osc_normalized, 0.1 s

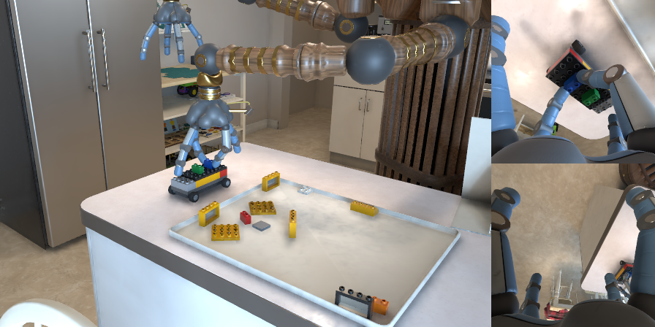R 751 -351 1233, 0 0 -100, 0 100 0, 195, tips 0 -110 179, 109 0 179, 0 109 179, -109 0 179. L 770 130 996, 1 -2 -100, -50 87 -2, 24, tips 0 21 178, 121 0 174, 0 -23 178, -121 0 175. Base. Camera 1128 1309 1439, -35 -87 -35, -93 37 1

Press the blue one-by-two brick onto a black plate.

[0.000, 0.000, 0.000, 0.000, 0.000, 0.000, -1.00, 0.000, 0.000, 0.000, 0.000, 0.000, 0.000, 0.000, 0.000, 0.000, 0.000, 0.000, 0.000, -0.001, 0.000, -0.015, 0.000, 0.000, 0.000, 0.90, 0.000, 0.000, 0.000, 0.000, 0.000, 0.000, 0.000, 0.000, 0.000, 0.011, 0.000, 0.006, 0.000, 0.000, 0.000]
